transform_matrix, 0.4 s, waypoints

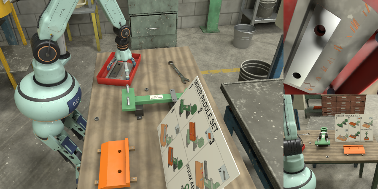R 259 237 18, -6 0 -100, 100 3 -6, 142, tips 0 -93 141, 77 45 143, -77 45 143. Base. Camera 683 -880 783, -22 75 -62, 97 24 -4
matrix: -0.025 0.998 -0.056 0.259 1.000 0.025 -0.003 0.237 -0.002 -0.056 -0.998 0.018; gripper: 0.142; thumb: 0.000 -0.093 0.141; index: 0.077 0.045 0.143; middle: -0.077 0.045 0.143
base: 0.000 0.000 0.000

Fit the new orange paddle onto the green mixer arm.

matrix: 0.010 0.999 -0.047 0.260 1.000 -0.011 -0.004 0.229 -0.004 -0.047 -0.999 0.078; thumb: 0.000 -0.094 0.140
